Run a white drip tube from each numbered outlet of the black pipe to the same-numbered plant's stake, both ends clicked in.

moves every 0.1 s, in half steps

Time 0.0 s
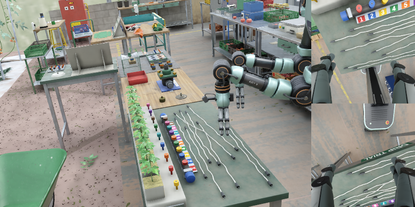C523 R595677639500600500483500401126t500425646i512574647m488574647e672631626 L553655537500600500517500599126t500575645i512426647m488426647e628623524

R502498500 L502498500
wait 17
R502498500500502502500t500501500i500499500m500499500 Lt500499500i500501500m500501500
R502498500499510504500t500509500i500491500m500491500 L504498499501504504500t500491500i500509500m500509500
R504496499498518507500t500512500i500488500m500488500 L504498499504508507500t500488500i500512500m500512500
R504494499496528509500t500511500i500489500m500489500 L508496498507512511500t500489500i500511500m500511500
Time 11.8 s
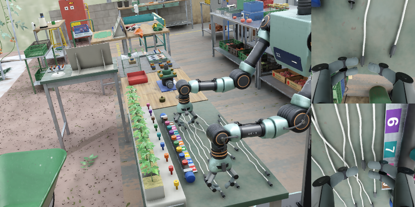C523 R519704635499600509401500489019t500481629i512518631m488518631e598648645 L541704494502600492598500519019t500519630i512482630m488482630e618647518

hold
hold
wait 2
R500498502
R500498502
hold
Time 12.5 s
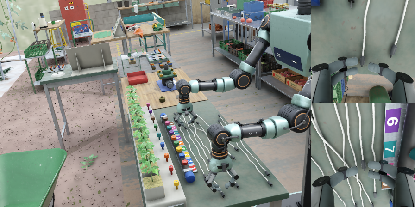C523 R518704635499600509401500489019t500481629i512518631m488518631e598648645 L542704494502600492598500519019t500519630i512482630m488482630e618647518

hold
R500510502500496500500 L498508500498504500500
R499522502500492500500 L496520501498506500500
R499526502500492498500 L497524503
R498522500 L499522502500502500500
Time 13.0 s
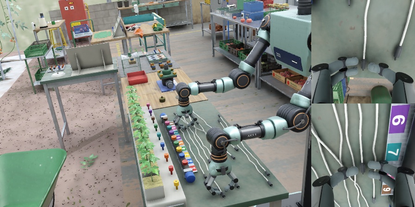C523 R518709635499600509401501484019t500481629i512518631m488518631e597648645 L541709494501600491599500516019t500519630i512482630m488482630e618647519

R500518500500498500500 L500518502
R502516501 L502516501
R504510501 L502510500
R502506501 L502504501
L502502501
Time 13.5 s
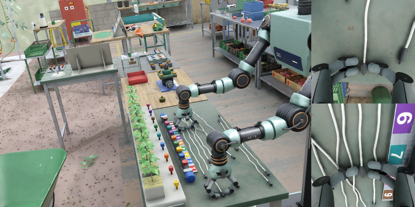C523 R518712635499600509401500484019t500481629i512518630m488518631e597647645 L541712494501600491599500516019t500519630i512482630m488482630e617647519

Li500500501
hold
hold
Rt500506500i500495500m500495500 Lt500495500i500504501m500504500
hold
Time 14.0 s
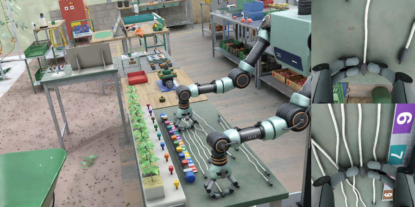C523 R518712635499600509401500484015t500483629i512516630m488516631e596647645 L541712494501600491599500516016t500516629i512484630m488484630e617647519

Rm500495500 Li500504501m500504500
Rt500503501i500495500m500495500 Lt500497500i500504501m500505500
Rt500502501m500495500 Lt500497500i500504501
Rt500497501i500496501m500499500 Lt500497500i500504501m500505500
Ri500495500 Lt500502500i500504501m500499500
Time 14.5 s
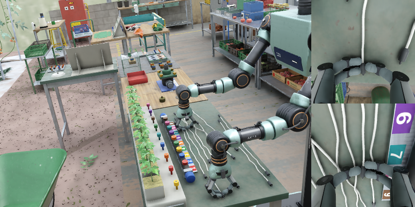C523 R517712635499600508401500484007t500486629i512510631m488511631e596647645 L540712494501600491599500516007t500513630i512490630m488488631e617647519

Ri500495500 Li500504501
Ri500495500m500501500 Li500505501
Ri500495500 Li500505500
Rt500505498i500497498m500496498 Lt500495498i500502499m500504499
Rt500514493i500491494m500489494 L504502501t500485491i500508494m500511494
